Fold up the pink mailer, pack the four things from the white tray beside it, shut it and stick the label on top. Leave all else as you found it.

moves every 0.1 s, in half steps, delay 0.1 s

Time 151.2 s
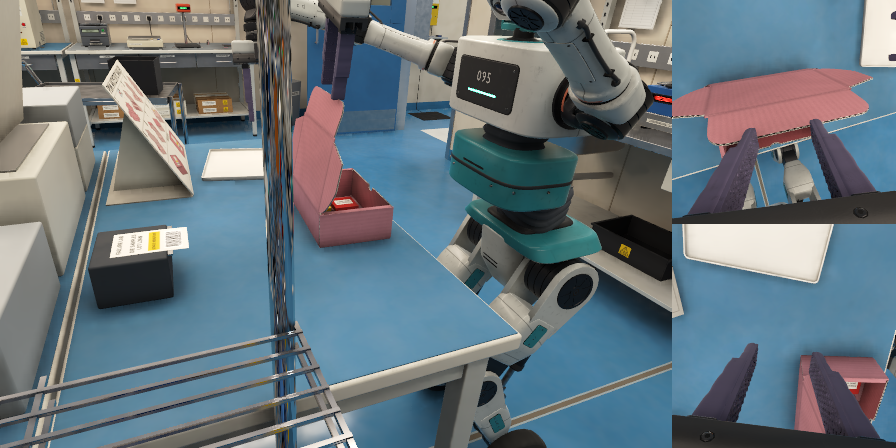C526 R462562517507598480598497521055e513512578 L503536467491597524469475592056e569492412

L517578506e508520468
L505566503e499522478
L498548499
L502500501
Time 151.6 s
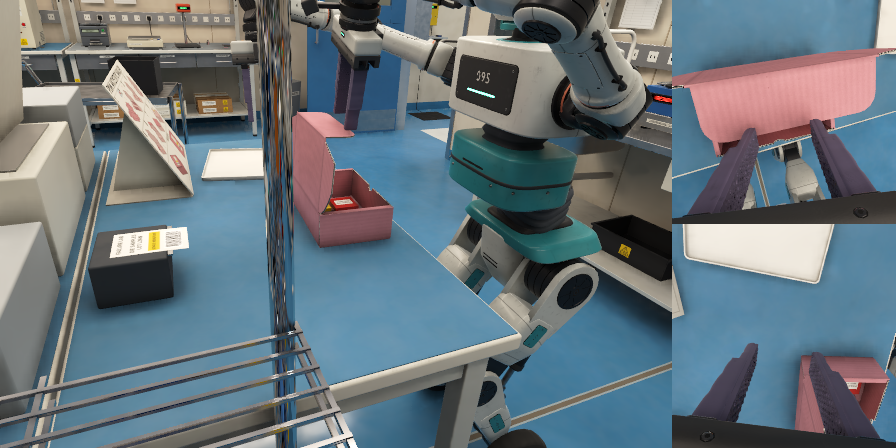C526 R462563517507598480598497521055e513512578 L508551469492597524469475592056e571495405

L514450504
L532428506
L548434501500496500500
L547466460500474500500e556478465
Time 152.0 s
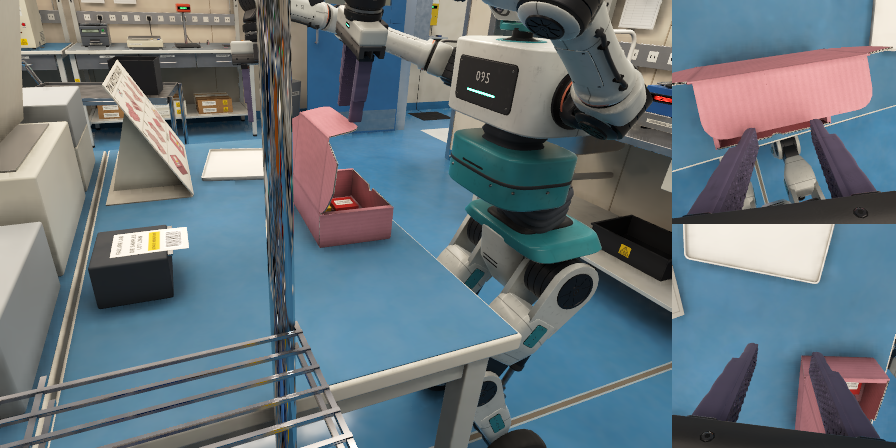C526 R461563517507598480598497521055e513512578 L511544470492597524469474592056e573493405

L537496416500452500500e575492440
L532510398503442499500e579504435
L531512395501440498500e580510443
L531514395498440499500e577512450
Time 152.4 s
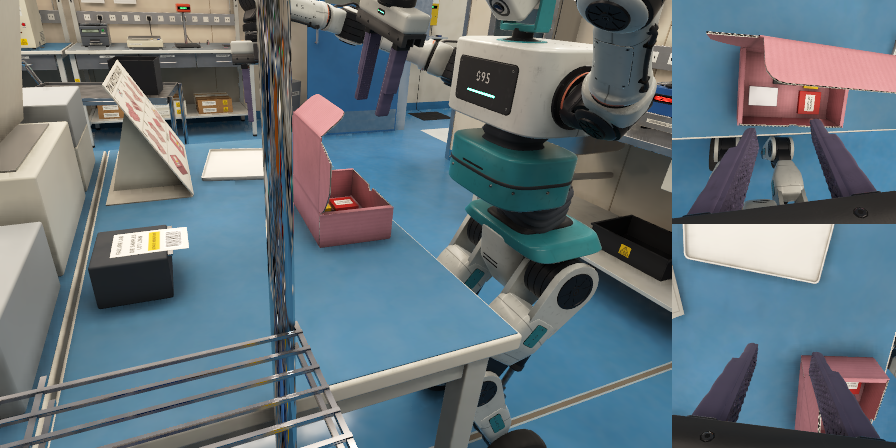C526 R462563517507598480598497521055e513512578 L520540455484596521443474578056e588490394

L524516401499442497500e565514460
L491524416504444491500e524512482
L455532432508444484500
L433532440509444480500
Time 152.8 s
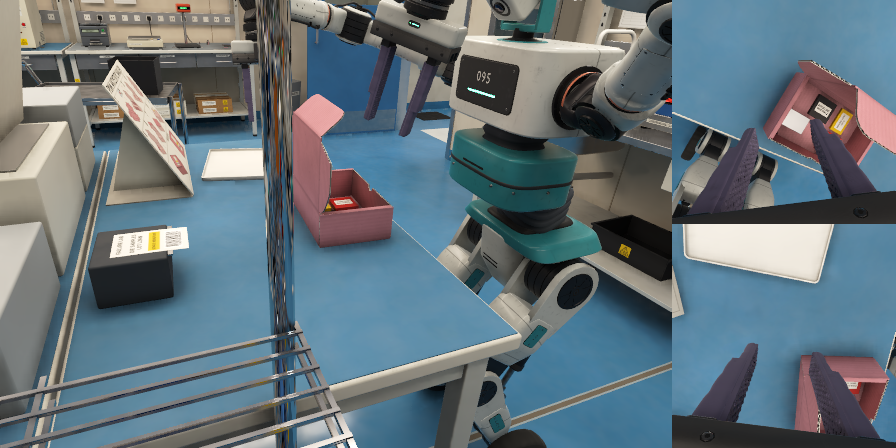C526 R462562517507598480598497521055e513512578 L523544433479597514414475544056e600494385

L428526442510444483500
L430520443510446483500
L432516446510446483500
R504500495 L443532458509444485500e447512528
